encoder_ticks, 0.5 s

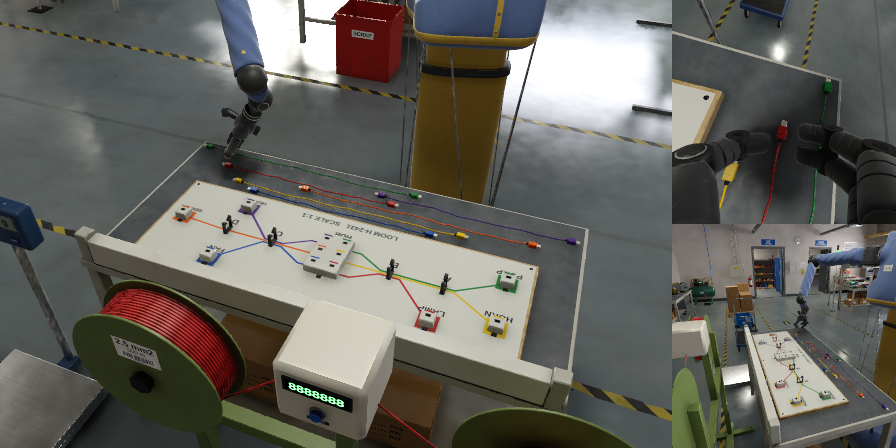R joints 97 82 -148 110 -64 -39 -55, 334 -784 77, -15 -51 -85, -99 9 12, 28, tips 0 -26 158, 15 24 160, -15 24 160. Torso joints 926. Base. Camera 1975 -197 1184, -76 -10 -64, -13 99 0
3153,2985,367,3297,1316,1608,1418,28,0,-26,158,15,24,160,-15,24,160,926,0,0,2048

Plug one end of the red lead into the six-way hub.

3058,2950,395,3258,1358,1581,1381,28,0,-26,158,15,24,160,-15,24,160,925,0,0,2048
